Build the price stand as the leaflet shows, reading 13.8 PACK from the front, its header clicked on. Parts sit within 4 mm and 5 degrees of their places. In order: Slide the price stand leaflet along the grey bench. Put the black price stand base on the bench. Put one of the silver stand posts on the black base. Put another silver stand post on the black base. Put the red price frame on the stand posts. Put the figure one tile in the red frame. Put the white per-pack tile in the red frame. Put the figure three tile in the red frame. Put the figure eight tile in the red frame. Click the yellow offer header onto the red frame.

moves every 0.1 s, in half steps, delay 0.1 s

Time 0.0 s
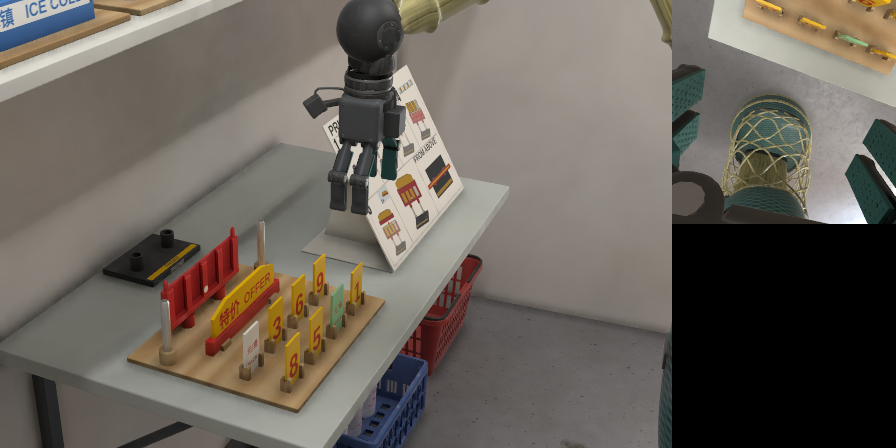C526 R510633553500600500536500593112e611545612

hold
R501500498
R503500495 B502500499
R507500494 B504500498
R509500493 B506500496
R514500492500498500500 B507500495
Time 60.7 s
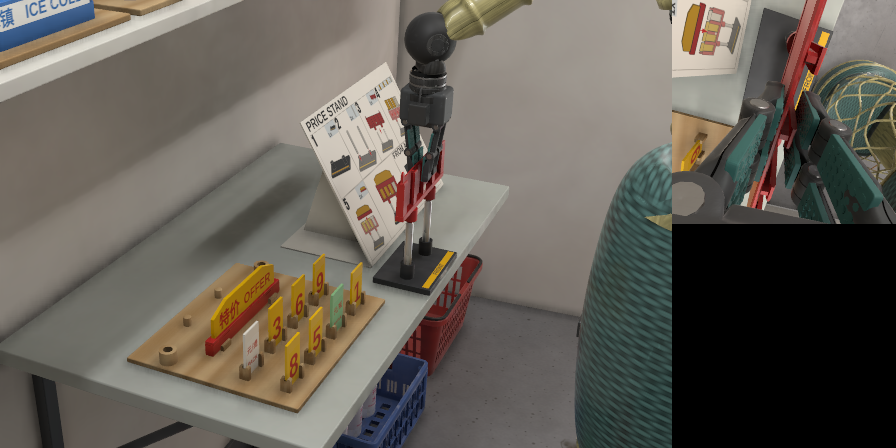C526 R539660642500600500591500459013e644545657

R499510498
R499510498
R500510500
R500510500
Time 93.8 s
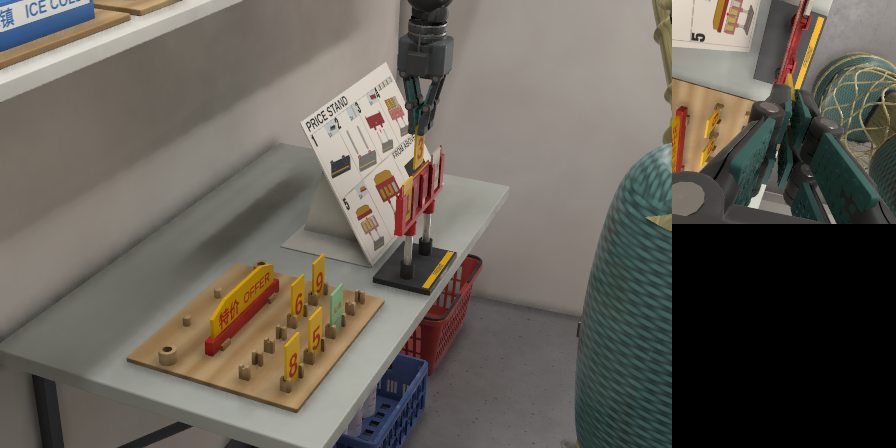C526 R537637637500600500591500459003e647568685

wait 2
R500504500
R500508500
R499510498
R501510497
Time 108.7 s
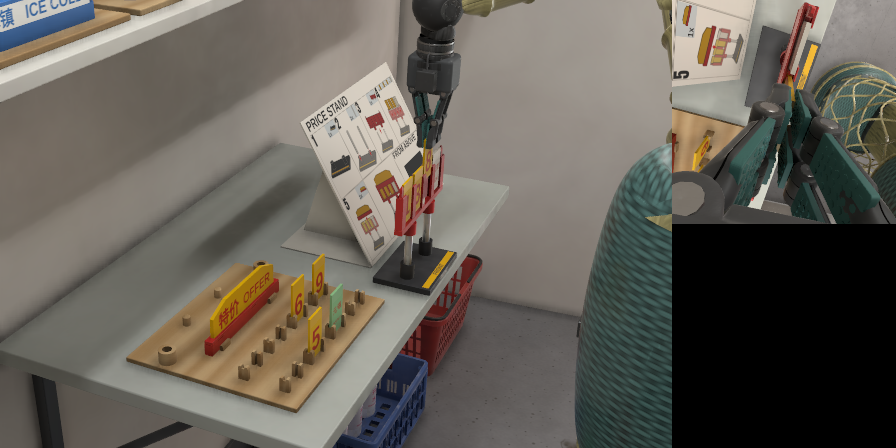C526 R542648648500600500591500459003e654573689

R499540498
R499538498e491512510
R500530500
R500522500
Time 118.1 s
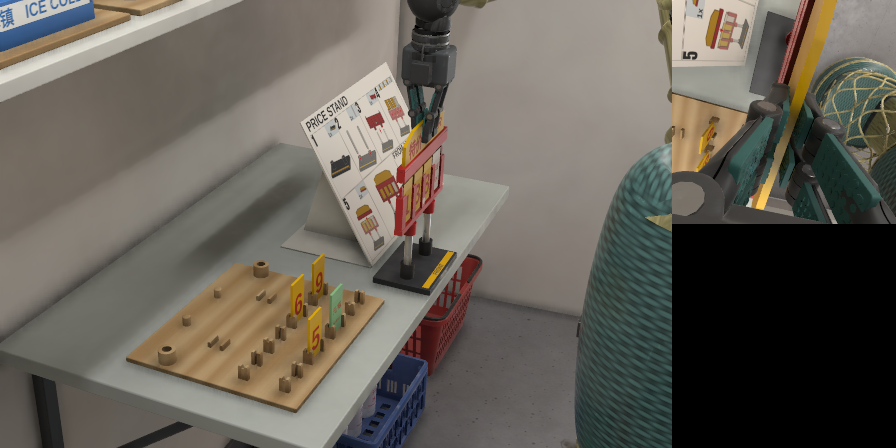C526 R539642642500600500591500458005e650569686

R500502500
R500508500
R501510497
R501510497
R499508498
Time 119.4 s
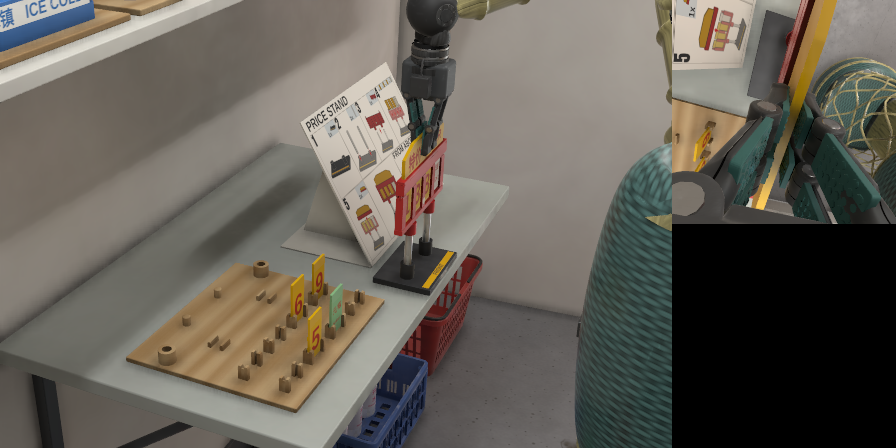C526 R539648642500600500591500458005e649571687

R500512500
R499516498
R500520500
R501524502
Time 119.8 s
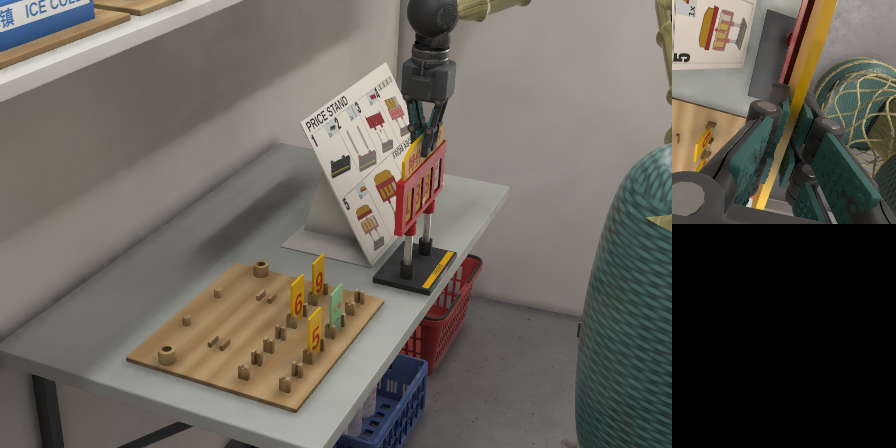C526 R539649642499600500591500458005e649571688

R501528502
R498500501500500500500
hold
R500502500
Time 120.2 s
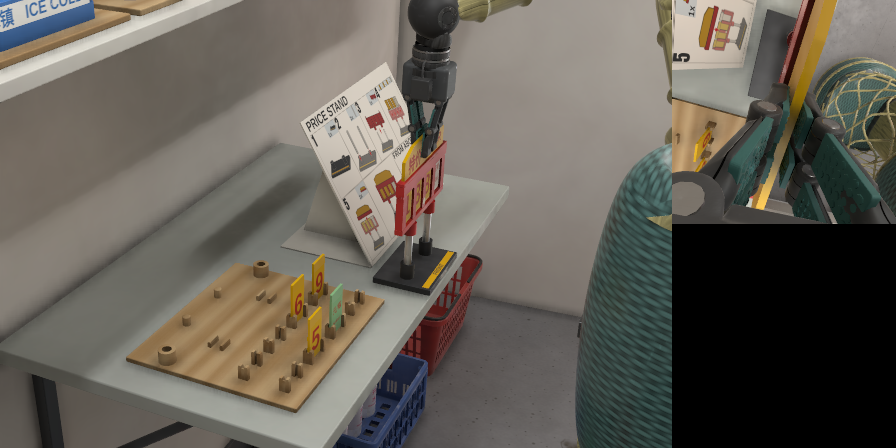C526 R539649642499600500591501458005e649571687

hold
hold
hold
R500500500
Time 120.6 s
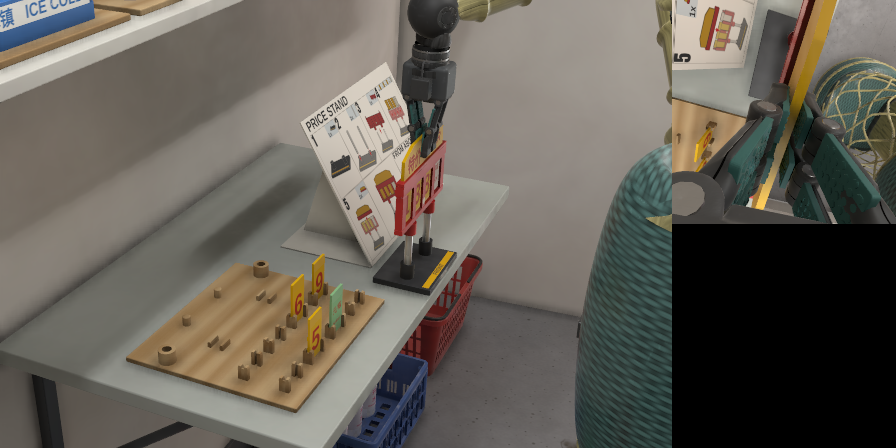C526 R539649642499600500591501458005e649570687

R502496499
R502494499
R499492498
R499494498
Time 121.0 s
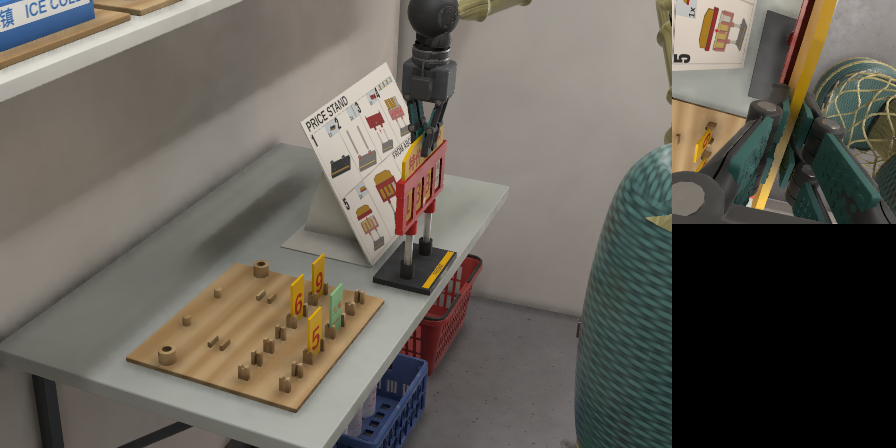C526 R539649642499600500591501458005e650570687

hold
hold
hold
R499500498
R499502498
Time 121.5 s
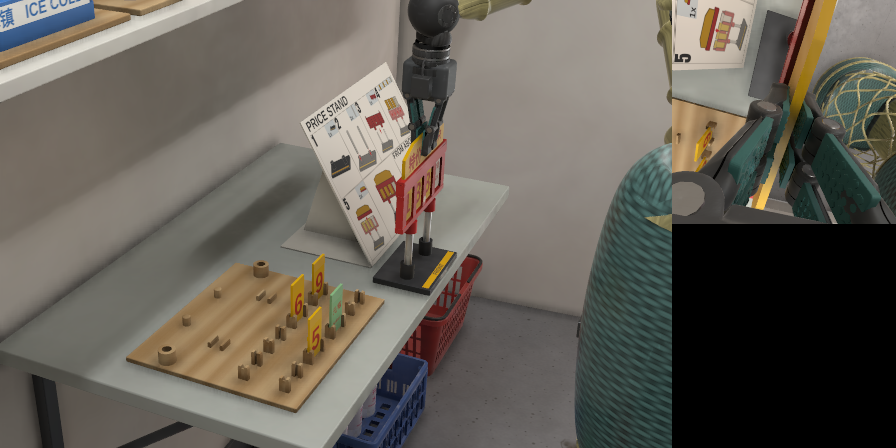C526 R539648642499600500591501458005e650570687

R500504500
R500504500
hold
hold
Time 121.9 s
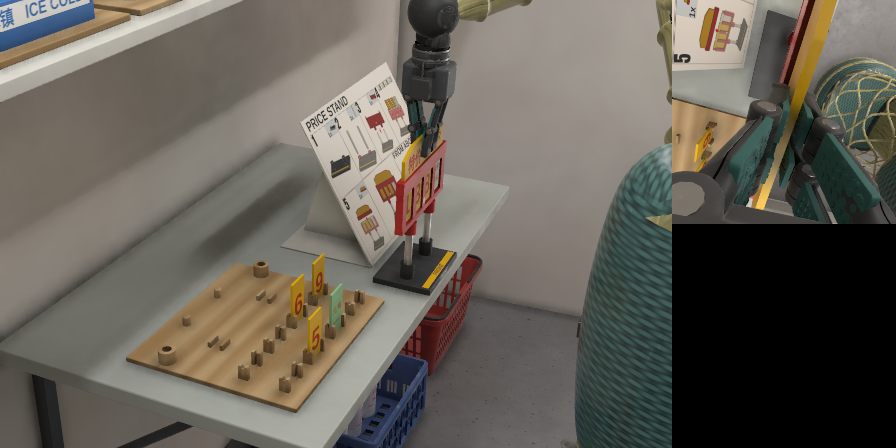C526 R539649642499600500591501458005e650570687

R500500500
hold
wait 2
R499500498500500500540
R499500498500500500540
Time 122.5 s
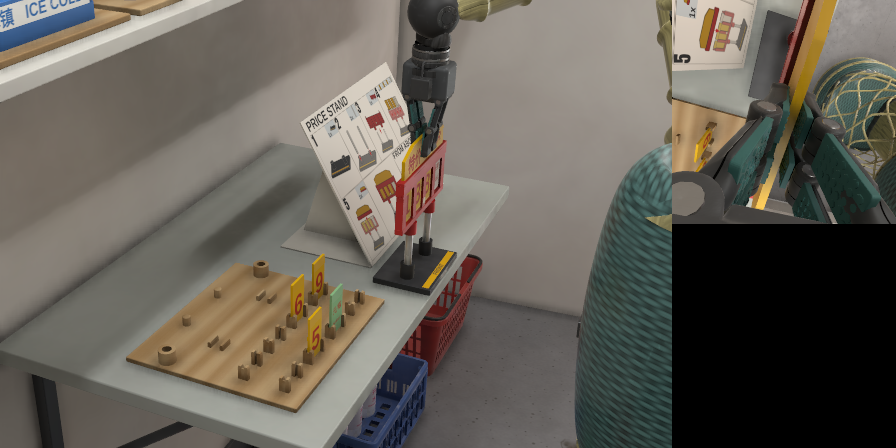C526 R539649642499600500591501458006e650570687

R499500498500500500540
hold
hold
hold
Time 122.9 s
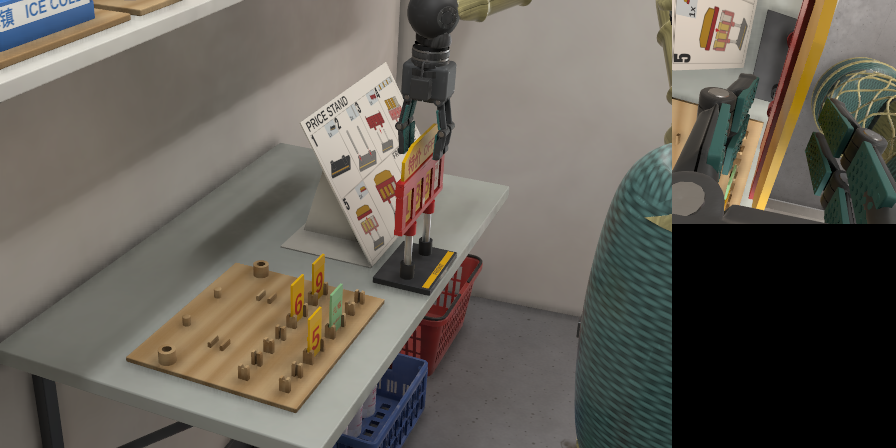C526 R539649642499600500591501458050e649570687

R500494500
R500480500
R501462497502498499540
R501442497502498499540e509488490
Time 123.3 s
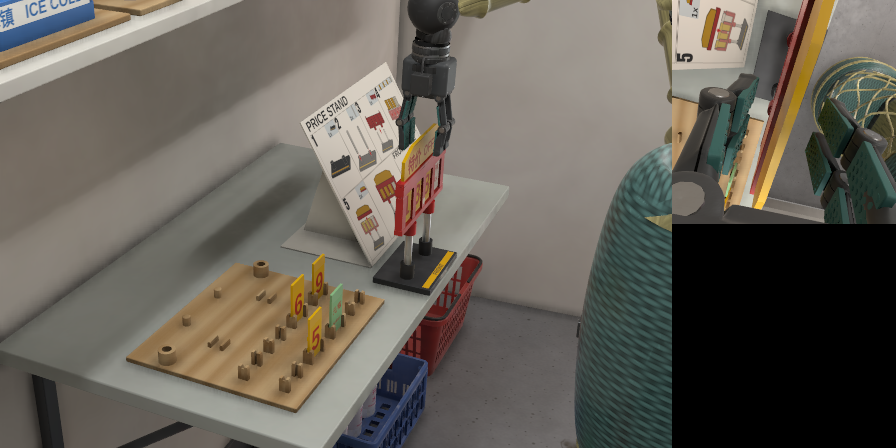C526 R539646642499600500591501459050e650570686

R510436493499500498540e516492491
R531450485499500498540e526508506
R551466476500500500540e535526522
R567484469500500500540e542540532
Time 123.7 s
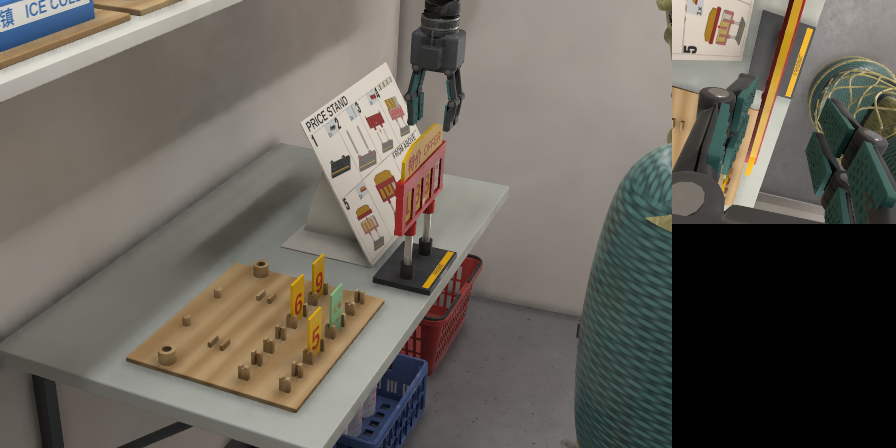C526 R544634640500600500591500459056e654569685

R567496469500500500540e537546532
R553500476499500498523e528532521
R532502484e518514507
R513502490e508504503
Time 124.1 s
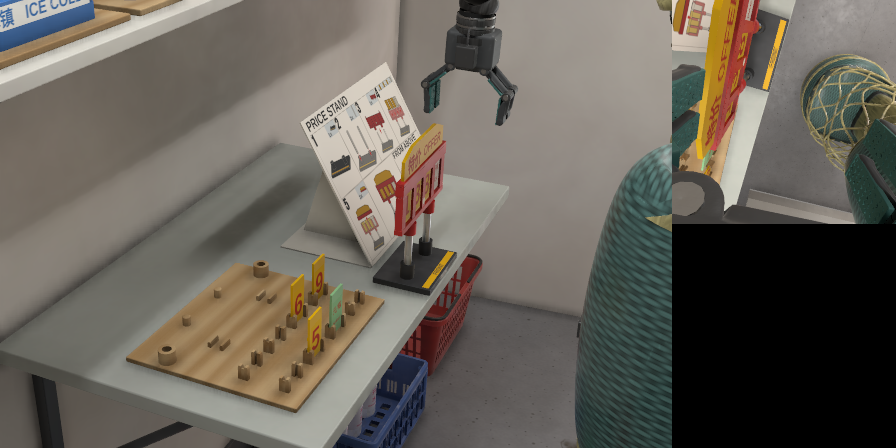C526 R556633634499600500591501459112e662577691

R505500496
R500500500
hold
hold
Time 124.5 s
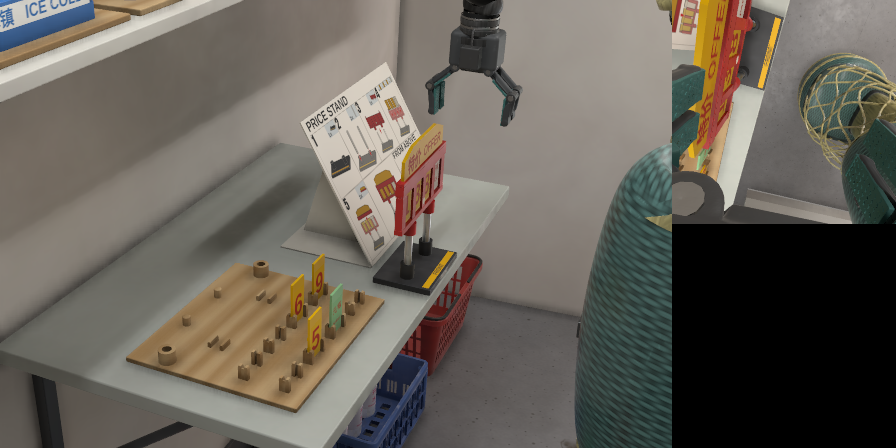C526 R557633634500600500591500459112e663577692

hold
hold
hold
hold
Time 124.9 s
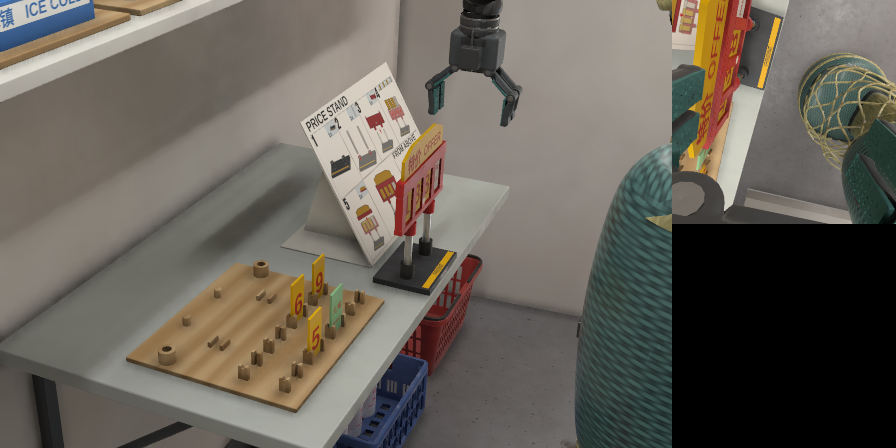C526 R557633634500600500591500459112e663577692

hold
hold
hold
hold
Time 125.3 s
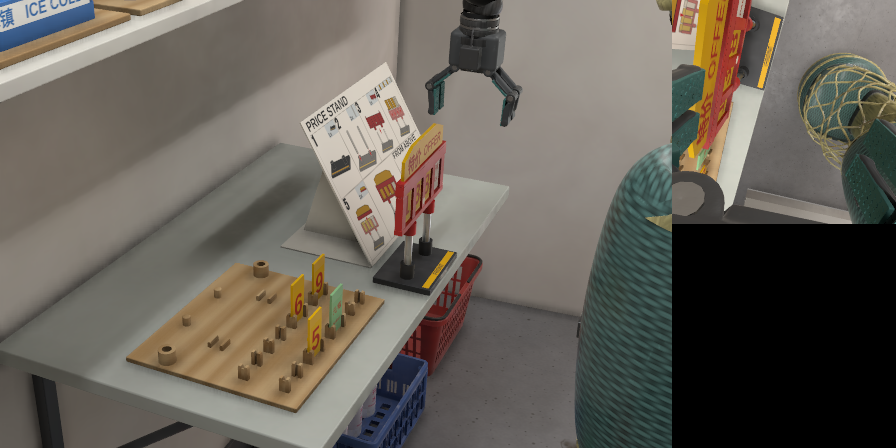C526 R557633634500600500591500459112e663577692

done
